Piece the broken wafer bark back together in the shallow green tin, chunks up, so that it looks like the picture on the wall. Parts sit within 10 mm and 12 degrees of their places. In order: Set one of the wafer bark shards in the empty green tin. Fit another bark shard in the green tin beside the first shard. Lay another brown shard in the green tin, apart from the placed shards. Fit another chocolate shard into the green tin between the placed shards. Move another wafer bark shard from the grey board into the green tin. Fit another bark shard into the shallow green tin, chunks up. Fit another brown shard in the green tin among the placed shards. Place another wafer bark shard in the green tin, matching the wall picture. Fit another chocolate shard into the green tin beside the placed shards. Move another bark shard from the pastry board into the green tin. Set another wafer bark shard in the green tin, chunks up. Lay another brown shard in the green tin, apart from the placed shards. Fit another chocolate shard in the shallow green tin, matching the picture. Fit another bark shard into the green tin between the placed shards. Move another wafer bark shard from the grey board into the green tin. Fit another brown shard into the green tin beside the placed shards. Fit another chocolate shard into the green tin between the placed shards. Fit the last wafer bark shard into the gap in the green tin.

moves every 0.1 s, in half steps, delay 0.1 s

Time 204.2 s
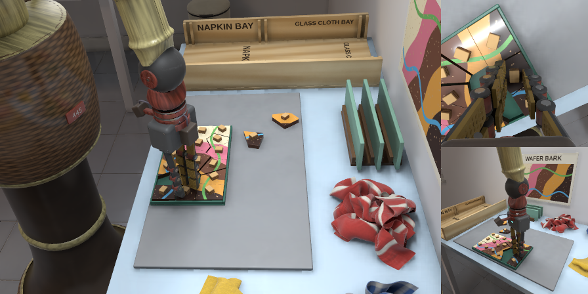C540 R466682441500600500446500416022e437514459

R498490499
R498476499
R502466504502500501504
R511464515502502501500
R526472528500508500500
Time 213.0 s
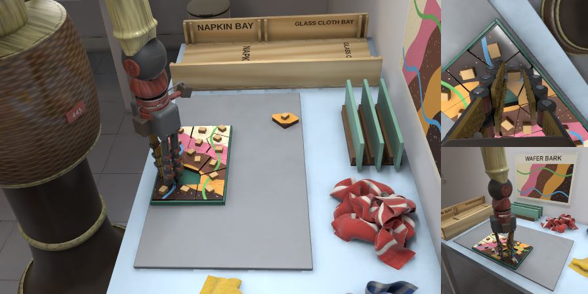C540 R456683452499600500427500568026e435512464

R498486499501500498500
R498472499500500497496
R506464505
R515464516
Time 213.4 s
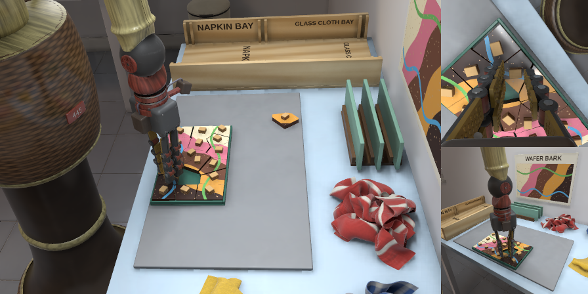C540 R456679452501600500427501568026e433508465

R537474527500502500500
R557488539
R575498551
R588498560501502498500
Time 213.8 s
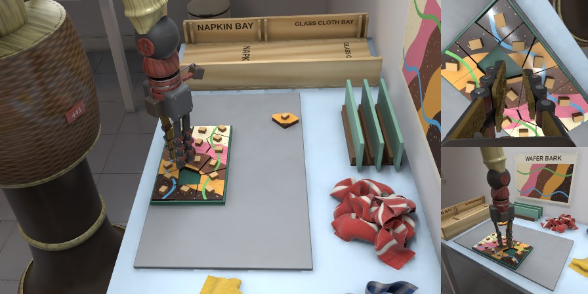C540 R465676458500600500428501569022e436506470

R592496564
R591496566501502498500
R590496565501502498500
R592494564501504498500
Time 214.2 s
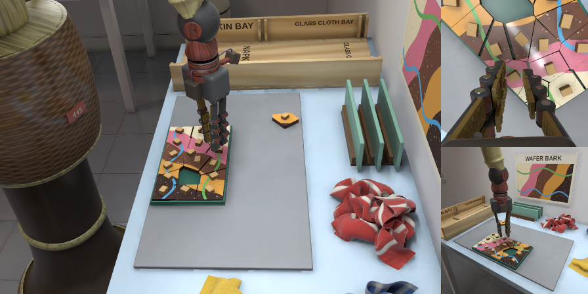C540 R487676473500600499429501570022e446510483

R592496564
R594496563501502498500
R591496563501502498500
R592494564
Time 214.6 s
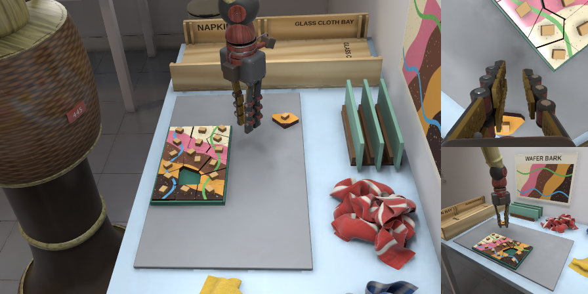C540 R504676485500600499430500571022e452514491

R584494559501502498500
R575496551501502498500
R555498537501502498500
R539502526
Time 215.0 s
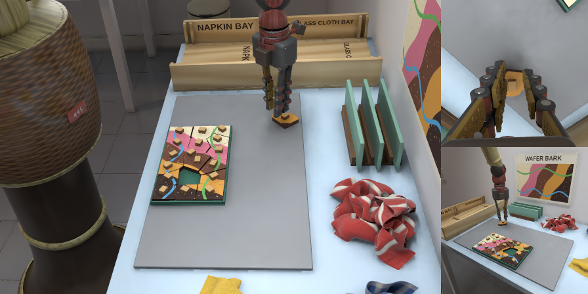C540 R521676497500600500431500572022e458520499

R519504514
R509502508
R500500503
hold
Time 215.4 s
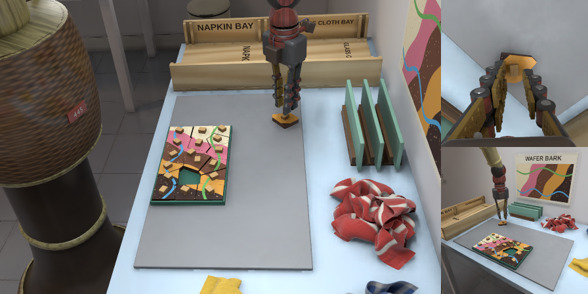C540 R525677500500600500431500573022e461523501

hold
R498506499
R500518500
R500524500
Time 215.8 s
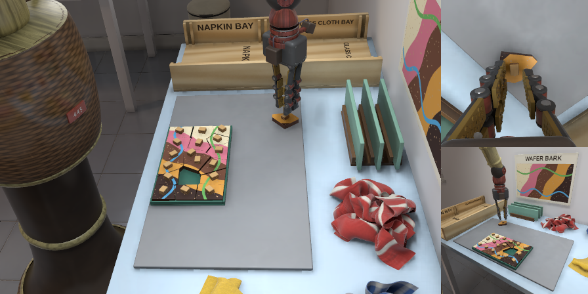C540 R525679500500600500431500573022e462525501

R500522500
R497516500
R496510499
hold
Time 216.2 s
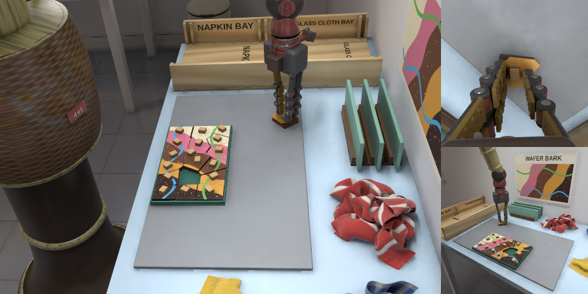C540 R525683500500600500431500573022e463528501

R496500499
hold
R497498500500500500489
hold
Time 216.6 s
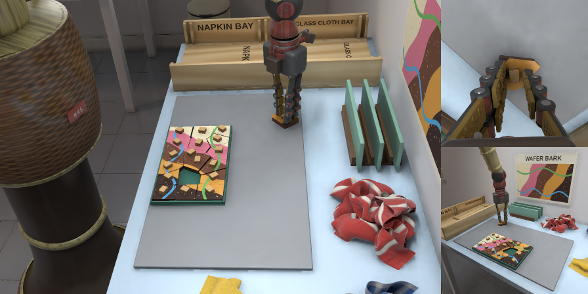C540 R525684500500600500431500573022e463529501

hold
hold
hold
hold
